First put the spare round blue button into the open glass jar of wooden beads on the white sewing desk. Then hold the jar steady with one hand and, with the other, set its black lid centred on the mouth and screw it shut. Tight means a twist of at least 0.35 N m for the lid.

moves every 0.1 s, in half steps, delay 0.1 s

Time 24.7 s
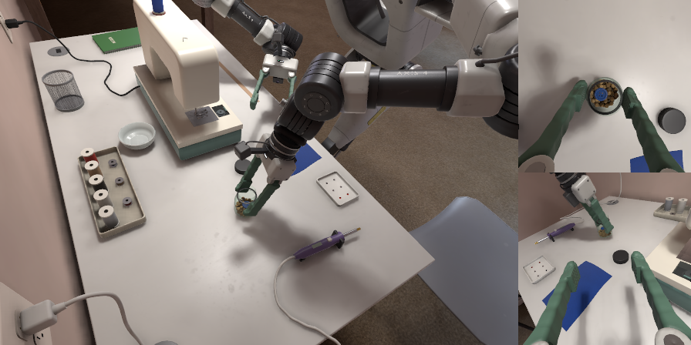C548 R522625419481534408402500520081e469580507 L508646355464593489470500596054e598547334

hold
hold
hold
hold
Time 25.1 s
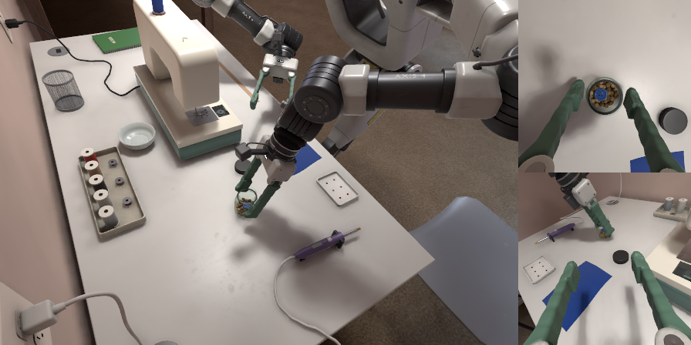C548 R522625419481534408402500520081e469580507 L508646355464593489470500596076e598548334

hold
L502498500
L502484500
L504464500500500500495
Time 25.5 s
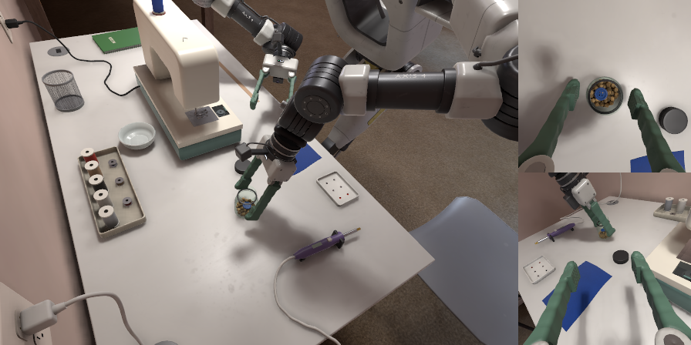C548 R522625419481534408402500520081e469580507 L508645355464593489470500596077e599547334

L504440506
L504430516502500496494
L501448540504500488500e456462507
L495478562506500480500
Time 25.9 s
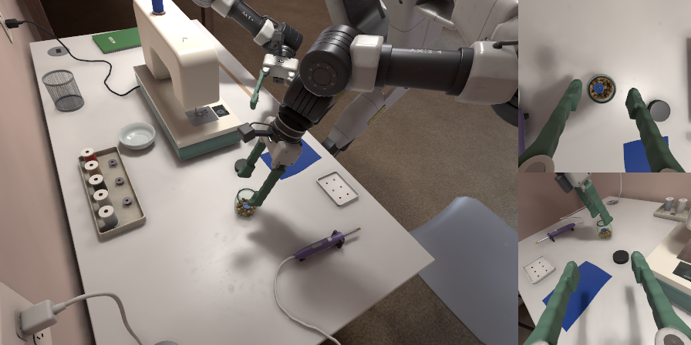C548 R522625419481534408402500520081e469580507 L509632361469594490471500596070e596541334

L491512584508500472500
L488534600509500468497e373488544
L488542602511500468500e371474554
L490536592509500470500e383476560
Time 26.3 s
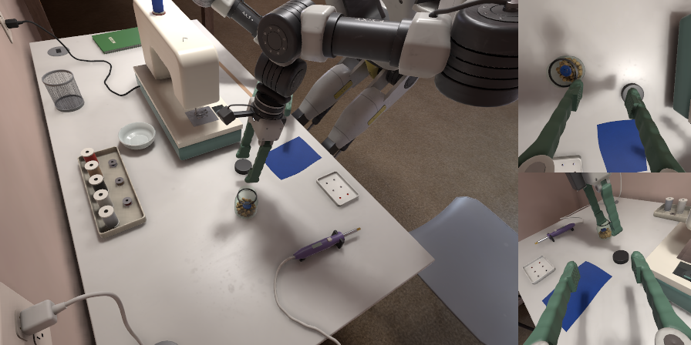C548 R522625419481534408402500520081e469579507 L507638378488599496470500596067e572537342

L493528570506500478500e413496552
L495518548504500486500
L498510524504500492500
hold
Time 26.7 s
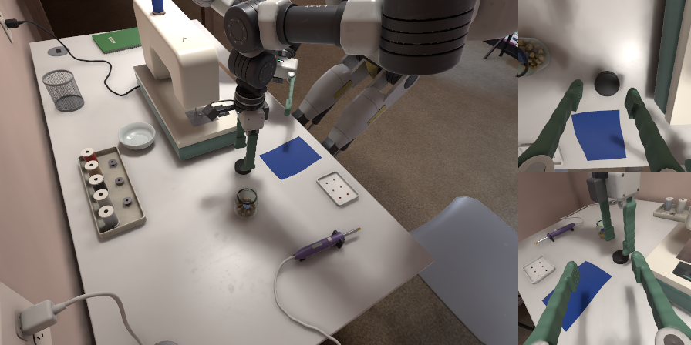C548 R522625419481534408402500520081e469579507 L506642390500600500470500595067e559537350

hold
hold
hold
hold
hold
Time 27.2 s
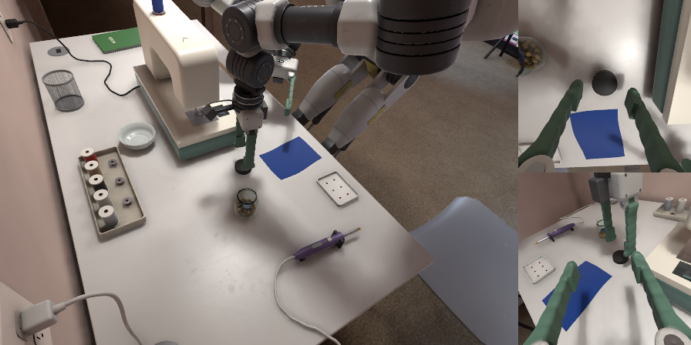C548 R522625419481534408402500520081e469579507 L506642390500600500470500596067e559537350

hold
hold
hold
hold
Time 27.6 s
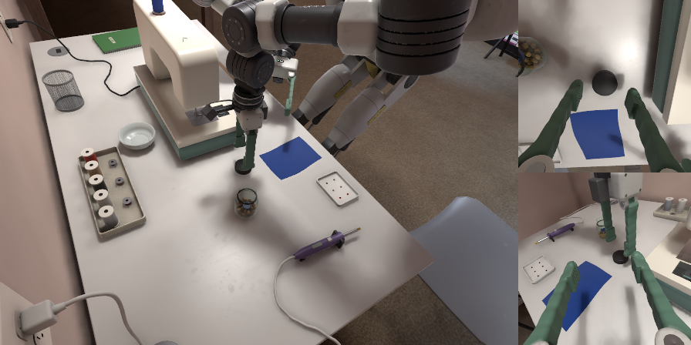C548 R522625419481534408402500520081e469579507 L506642390500600500470500596067e559537350

hold
L500514500
L500530500
L500546500
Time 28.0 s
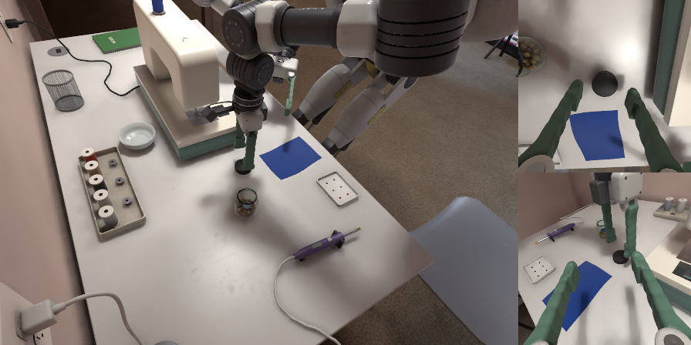C548 R522625419481534408402500520081e469579507 L506645390500600500470500595067e559539351

L500550498
L500540500
L500524500
L502510500
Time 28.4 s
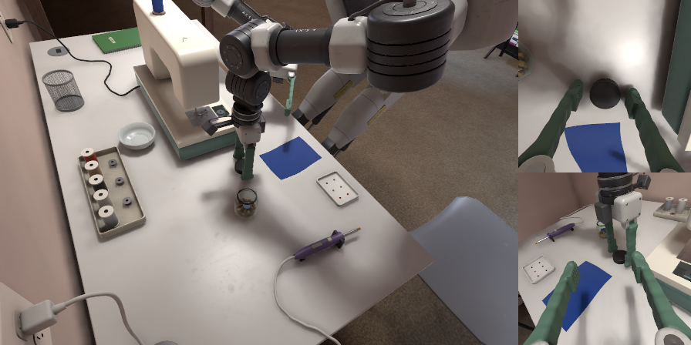C548 R522625419481534408402500520081e469579507 L506653389500600500470500595067e558545351

hold
hold
L500500500500500500467
hold
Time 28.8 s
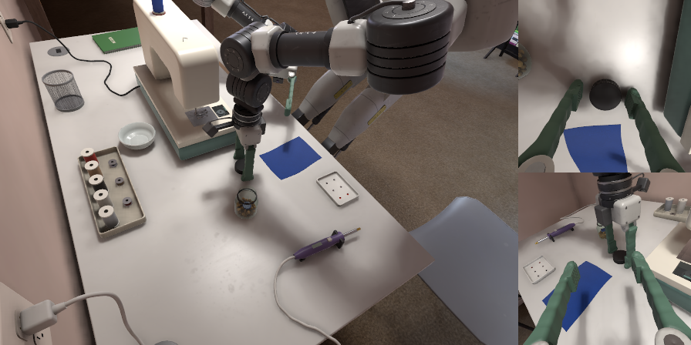C548 R522625419481534408402500520081e469579507 L506654389500600500470500596067e558545351

hold
hold
hold
hold
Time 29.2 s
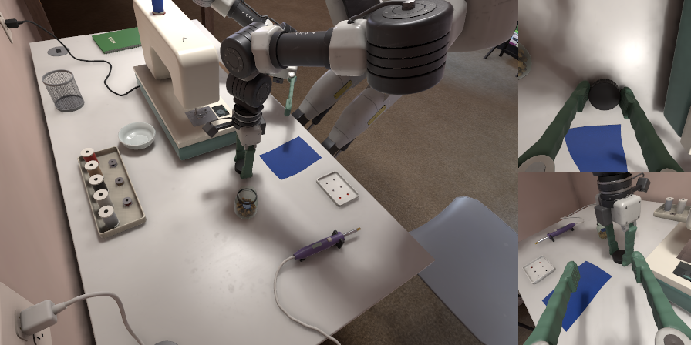C548 R522625419481534408402500520081e469579507 L506654389500600500470500595046e558545351

hold
hold
hold
hold
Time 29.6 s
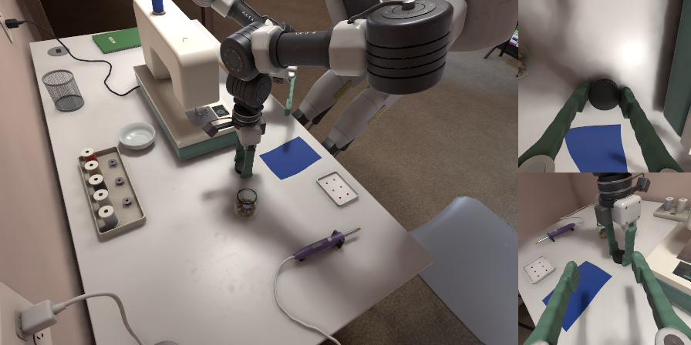C548 R522625419481534408402500520081e469579507 L506654389500600500470500596046e558545351

L500498500
L500488496500494500500
R500500498 L500474488500488500500e508480492
R498502486e496500506 L504456472500480500500e518468484
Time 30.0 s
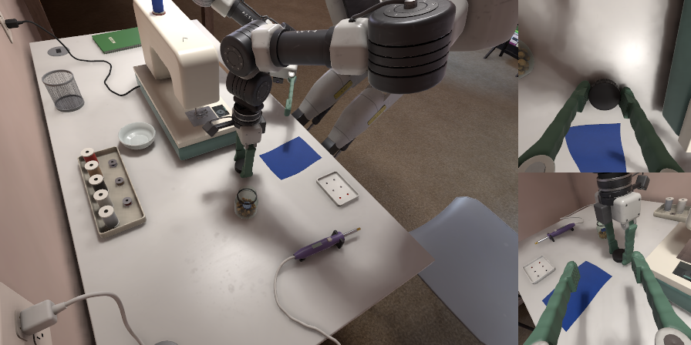C548 R522625419481534408402500520081e469579507 L506651388500600500466500594046e559543351

R493506470e492500514 L505444456500472500500e528464478
R491512446e488500518 L505438442500466500500e536460475
R487516426e490506520 L505440432500464500500e534446479
R483518416e496510516 L505446428500464500500e534448481
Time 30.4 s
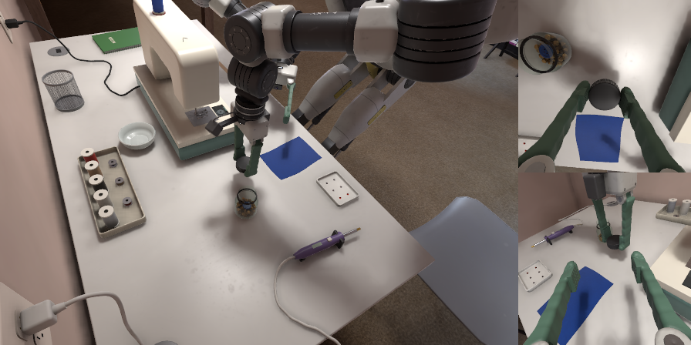C548 R520627408480534408402500521081e468581510 L507639377499600500445500584046e566534346

R482520414 L505452428500466498500e534458485
R482520410 L507466424500466498500e528460490
R482522408 L507482422500468500500e524474488
R482526410 L507494438500474500500
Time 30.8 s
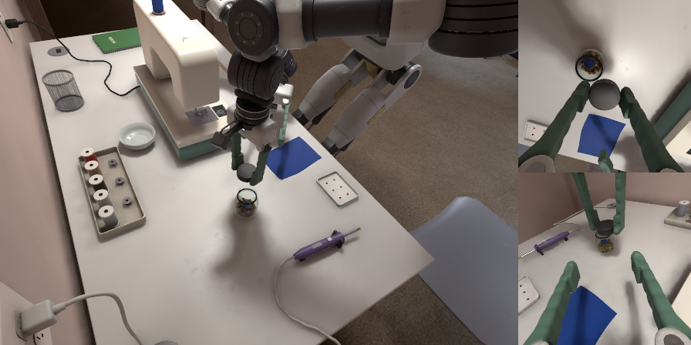C548 R515632389480534408402500521081e471582507 L508631361500600500426500568046e572526343

R482526410 L503498458498484500500
R485536418 L502502478498492500500
R487540426
R491534444
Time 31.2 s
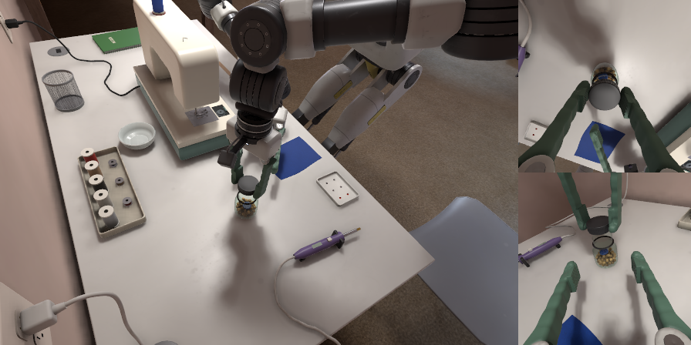C548 R512639371481534408402500520081e479586500 L509631355500600500421500561046e574526342

R495524462 L500500500
R498512482
R500504494
hold
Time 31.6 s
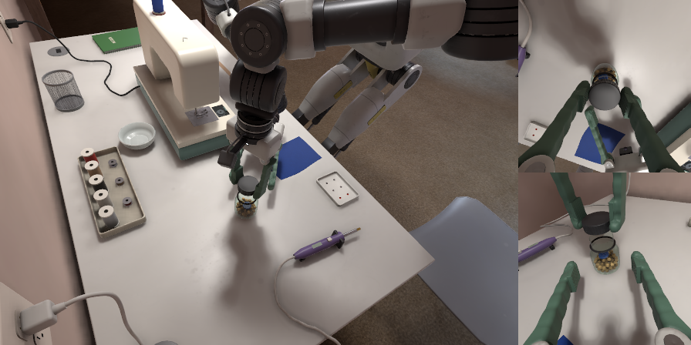C548 R511643366481534408402500520081e482587497 L509631355500600500421500561046e574526342

hold
hold
hold
hold
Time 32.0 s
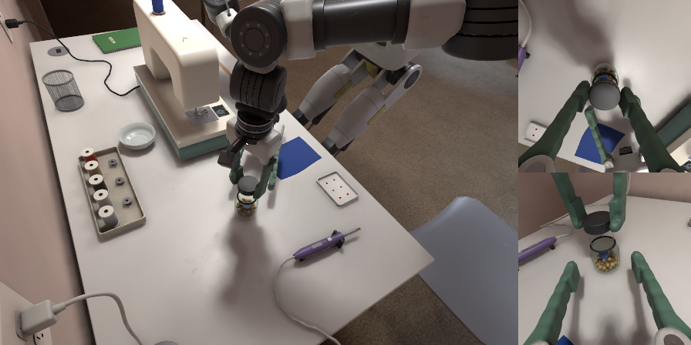C548 R511643366481534408402500520081e482587497 L509631355500600500421500561046e574526342

hold
R498506490
R496512476
R493520462
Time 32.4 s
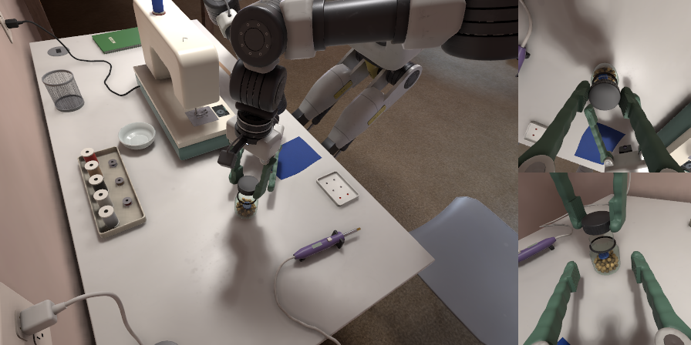C548 R510644364481534408402500520081e484588496 L509631355500600500421500561046e574526342

R491524454
R491522452
R491520456
R493514468
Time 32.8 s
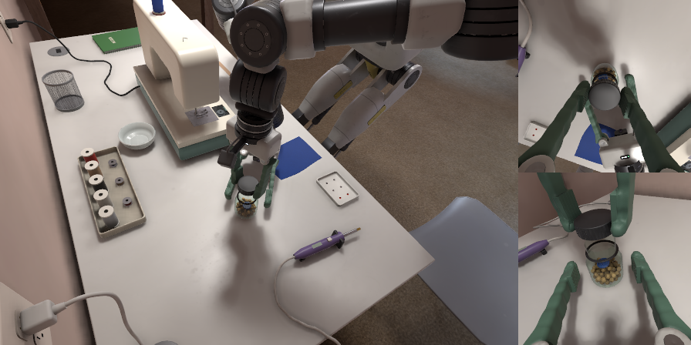C548 R509649354481534408402500520081e493589489 L509631355500600500421500561046e574526342

R496508480
hold
hold
R500500500
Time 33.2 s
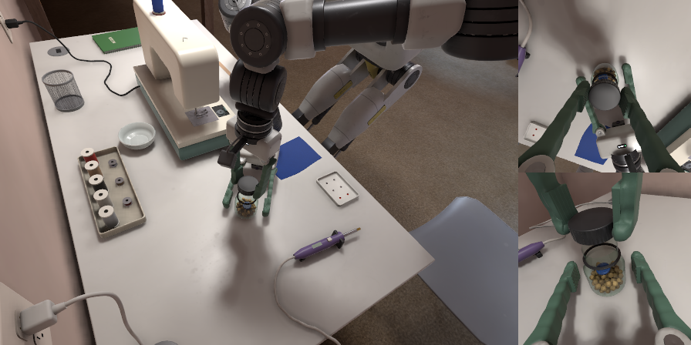C548 R508650351481534408402500520081e496590488 L509631355500600500421500561046e574526342

R500500500500500500460
R500500500500500500460
R500500500500500500460
R500500500500500500465
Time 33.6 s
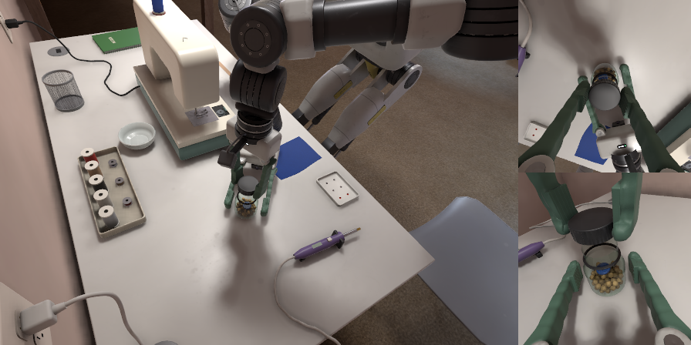C548 R508650351481534408402500520059e496590488 L509631355500600500421500561046e574526342

hold
hold
hold
hold
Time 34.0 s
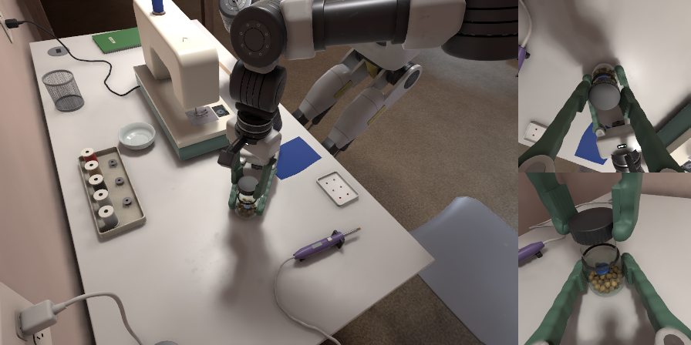C548 R508650351481534408402500520051e496590488 L509631355500600500421500561046e574526342

hold
hold
hold
hold
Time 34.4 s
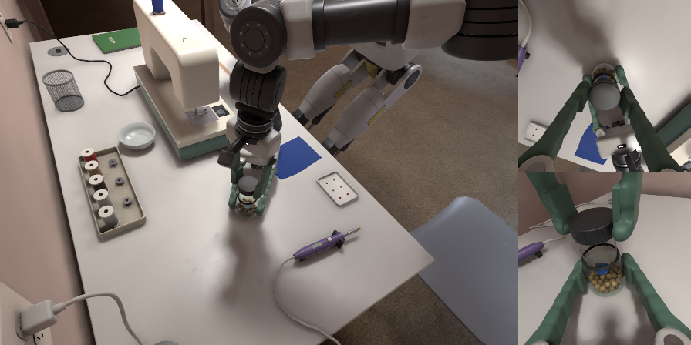C548 R508650351481534408402500520051e496590488 L509631355500600500421500561046e574526342

L500506500
L500514500
L500520500
L500522500
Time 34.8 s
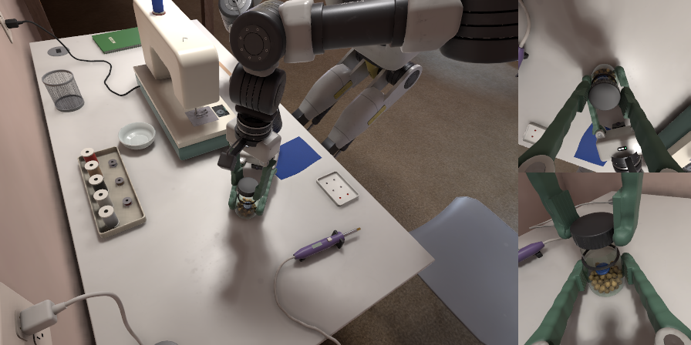C548 R508650351481534408402500520051e496590488 L509634355500600500421500561046e574528342

L500522500
L500518500
L502516500
L502518500500504500500
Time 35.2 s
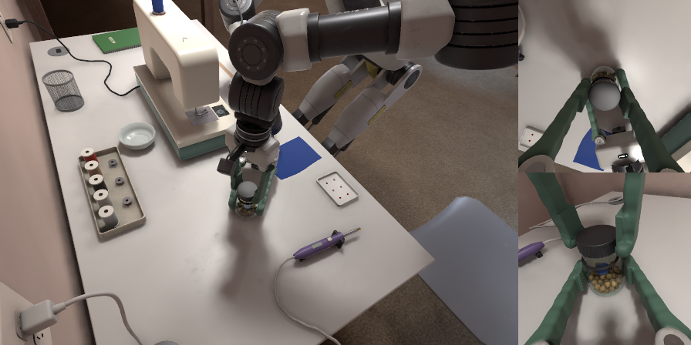C548 R508650351481534408402500520051e496590488 L508636355500600499421500562046e573530342

L502516500502522500500
L502512502502546500500e500492502
L502512502502572500500e498484504
L502510502500592500500
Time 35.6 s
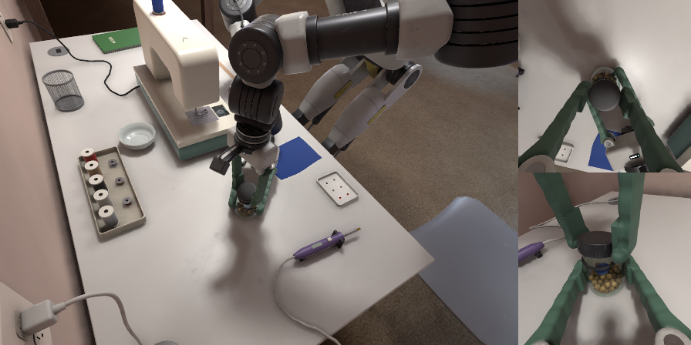C548 R508650351481534408402500520051e496589488 L509638355500600500444500583046e572528343

L500506500500600500500
L500504498500602500500e492484504
L500504498498602500500
L500504498498602500500e490478508
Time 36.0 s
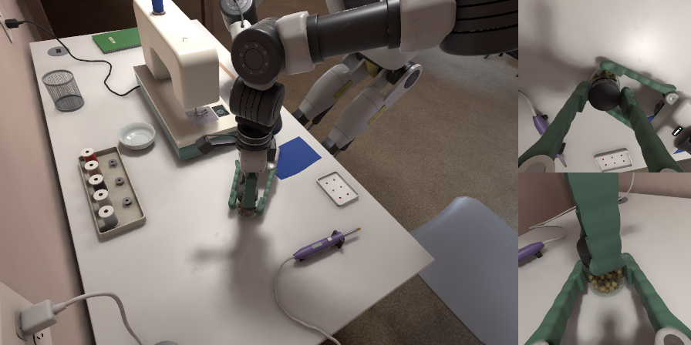C548 R508650351481534408402500520051e496590488 L509638355500600501514499599046e572525343

R500500500 L500504498498602500500
L500504498498602500500
L500504498498602500500e486476512
L500504498498602500500
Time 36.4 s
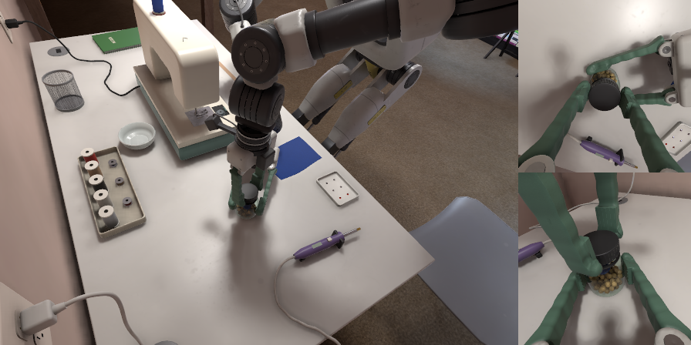C548 R508650351481534408402500520051e496590488 L509638355500600501578499563046e570520345

L500504498498602502500
L500504496498604502500e490474512
L500504496498606502500
L498504498498606502500
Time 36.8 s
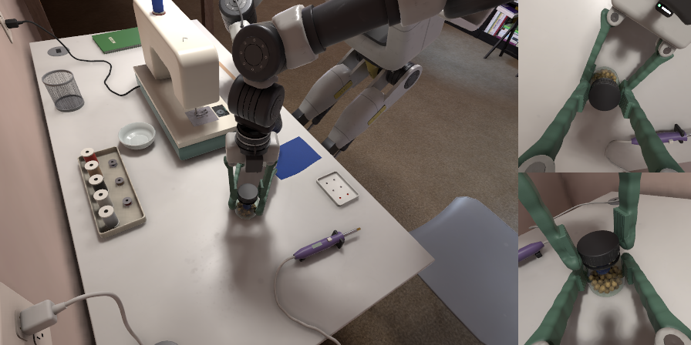C548 R508650351481534408402499520051e496590487 L509638355501600501600499492046e567515348

L498504498498606502500
L498504498498608502500e488476514
L498504498500608502500
L498504498500604502500
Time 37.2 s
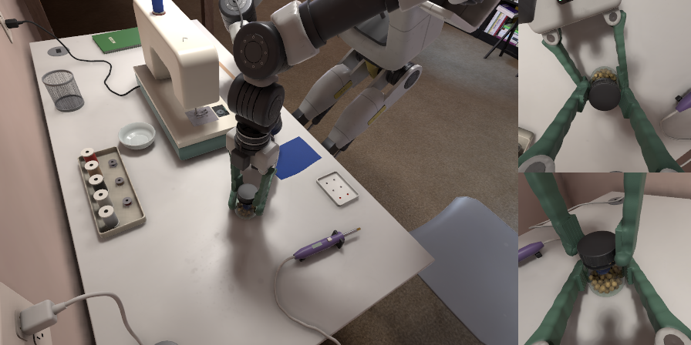C548 R508650351481534408402500520051e496590487 L509638355501600500565499424046e564510351

L498504498500600502500
L498504498500598502500
L498504498500598500500
L498504498500598500500
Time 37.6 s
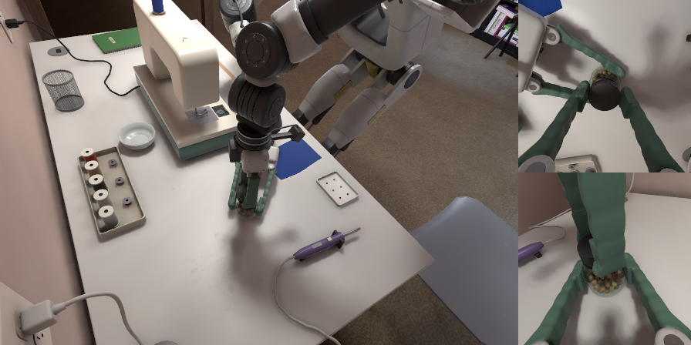C548 R508650351481534408402500520051e496590488 L509639355500600500490500401046e563508353

L498504500500598500500
L500504500500596500500e504508494
L500504500500584500500e510514488
L500504498500566500500e512518486
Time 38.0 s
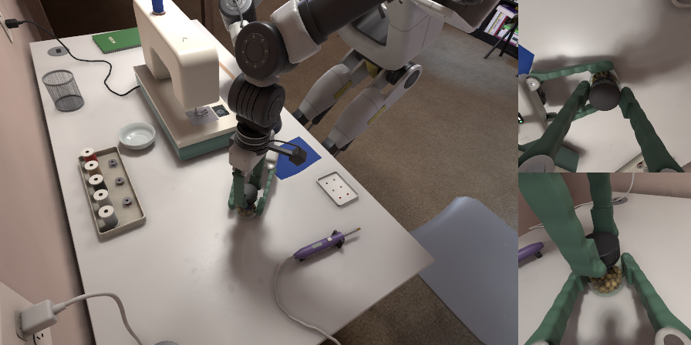C548 R508650351481534408402500521051e496590488 L509639355500600499437500423046e564509352

L500502498500542500500
hold
hold
L500502500500504500500
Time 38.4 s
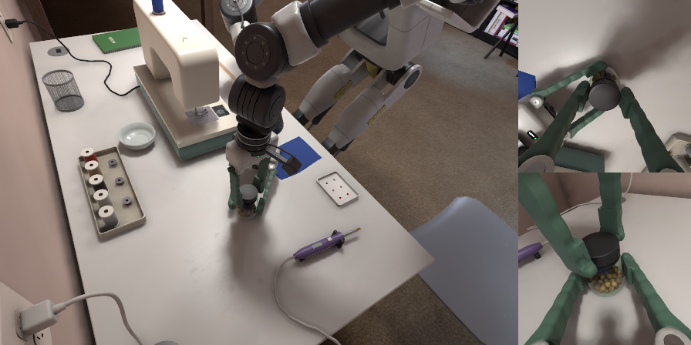C548 R508650351479534408402500522051e496590487 L509639355500600500425500434046e564510351

hold
hold
hold
hold
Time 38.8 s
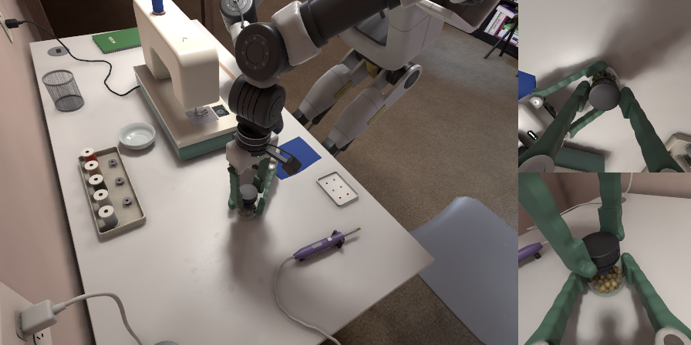C548 R508650351479534408402500522051e496590487 L509639355500600500425500434046e565510351

hold
hold
L500502500500504500514
hold
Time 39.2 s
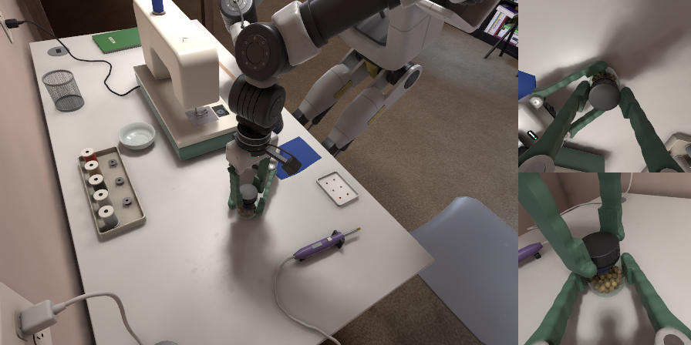C548 R508650351480534408402500521051e496590487 L509639355500600500425500434048e564510351

hold
hold
L500500500500494502500e508510492
L500500500500484504500e522520480
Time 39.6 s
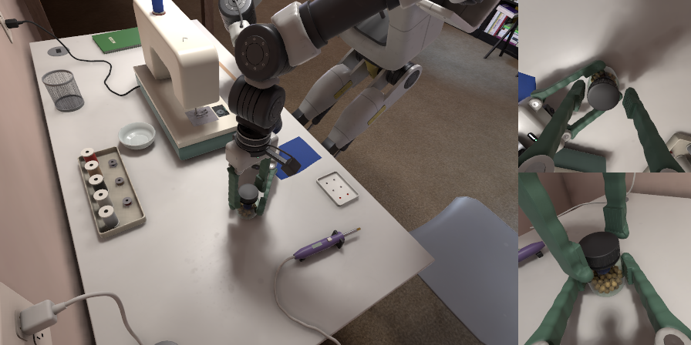C548 R508650351481534408402500520051e496590488 L509639355499600500425499434060e565511350

L502502500500466510500e541536465
L500502502500446516500e561554453
L502504500502432520500e575570449
L502502498506424524500e577560455
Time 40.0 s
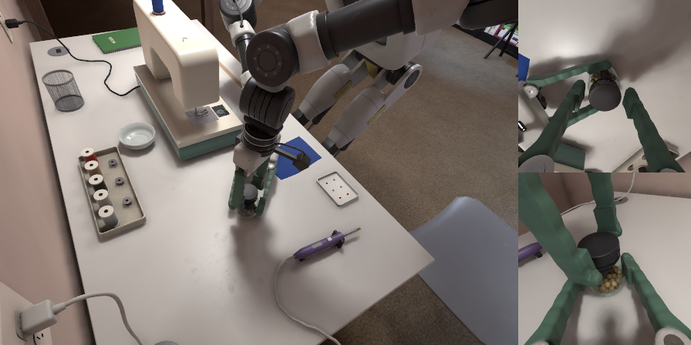C548 R508650351481534408402500520051e496589488 L509639355489599498453494412060e577521341

L502502498508424524500
L498498500510428524500
L498500502510440520500
L500502502510458514500
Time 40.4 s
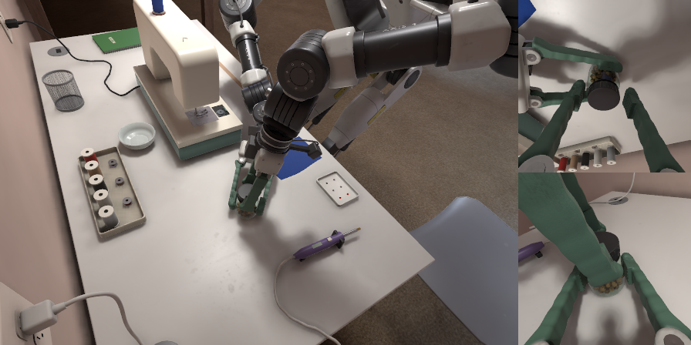C548 R508650351481534408402500520051e496590488 L509639355475597496505497400060e589529336

R500500500500500500531 L500500500506476510473
L500500500502490504500
hold
L500500500
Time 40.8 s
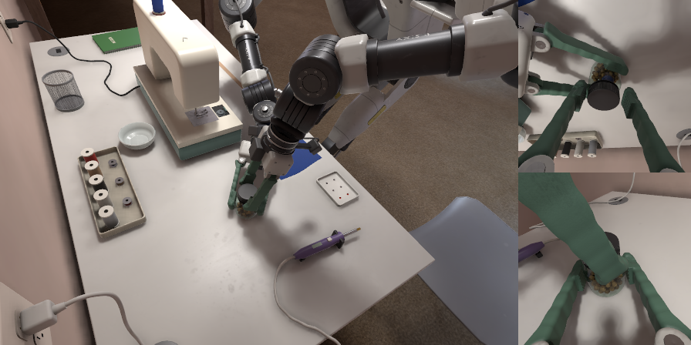C548 R508650351481534408402500520066e496590488 L509639355471596495516500401047e592530335

hold
hold
R500498506 L498496498
R502492516 L496488496500498500500
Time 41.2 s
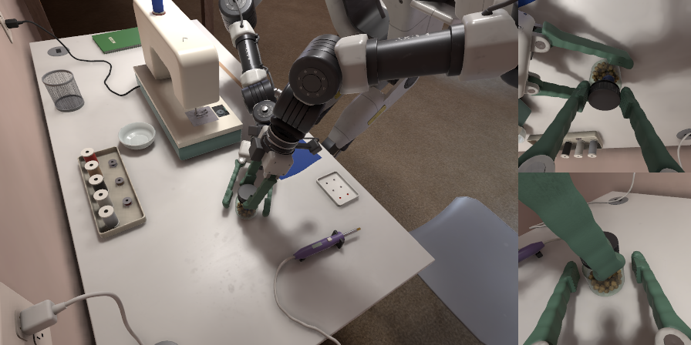C548 R508649352481534408402500520082e495590488 L509639355471596495515500401046e592530335

R505484532 L488480490500496500500
R511476548 L476476478500496500500
R511468558 L461478463500494500500
R511464560 L447484451500494500500
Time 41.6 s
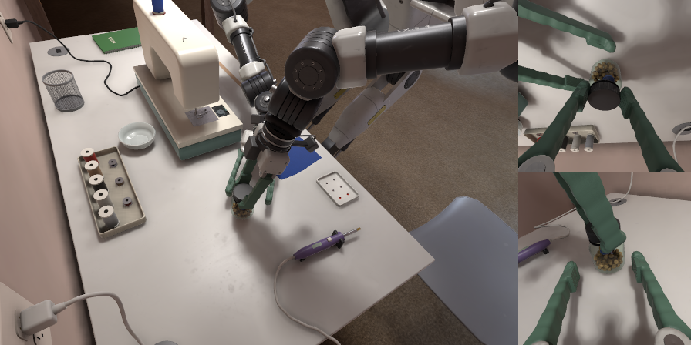C548 R510645361481534408402500520082e486588494 L504635350471596495519500402046e590528336

R509468552 L437492441500494500500e454494515
R509476538 L433498435498494500500
R504486522 L431498433498494502500
L431498435498492502500
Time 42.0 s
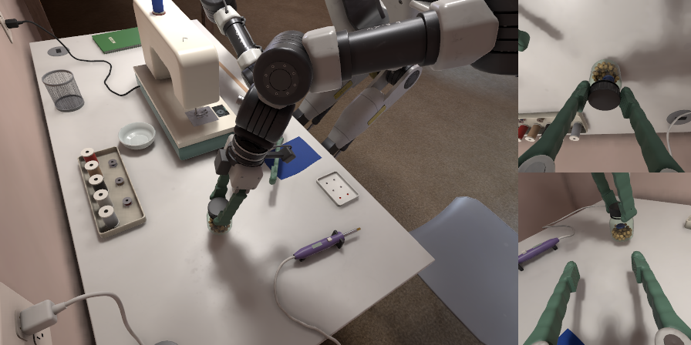C548 R512639370481534408402500520082e479586499 L490634337472596494523500403046e579528339

L431500435498492502500
L431500435498494500500
L437502439498494500500
L445510447
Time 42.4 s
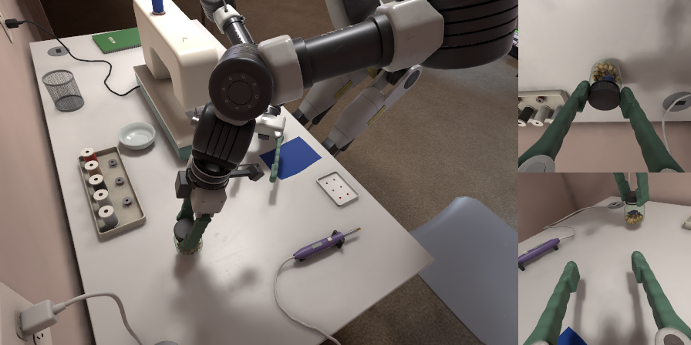C548 R512639370481534408402500520082e479586499 L475634323473596493528500404046e564532347

L459518461498496502500
L476524474
L488522486
L494514494
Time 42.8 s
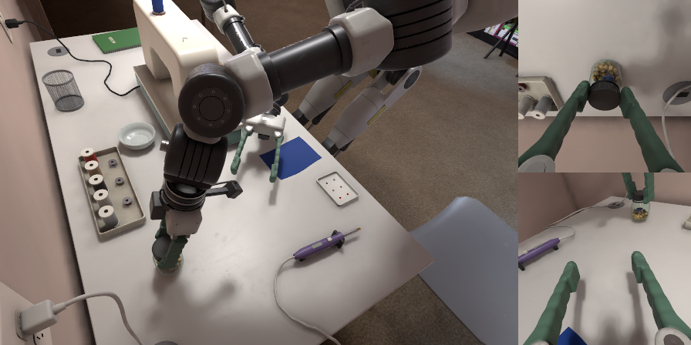C548 R512639370481534408402500520082e479586499 L469639317472596492529500404046e555538354

L500508498500500500523
hold
hold
hold
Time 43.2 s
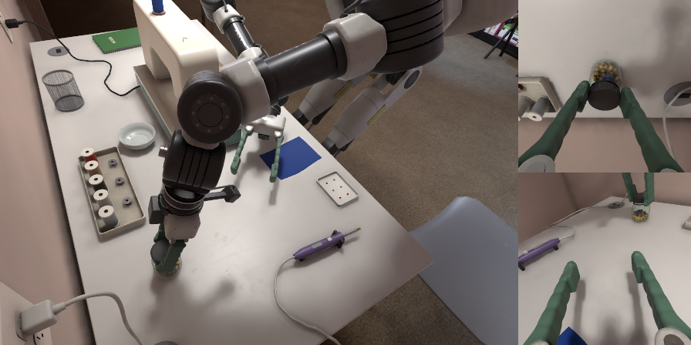C548 R512639370481534408402500520082e479586499 L469640317472596492529500404055e554539354

hold
hold
L500494502
L502484502
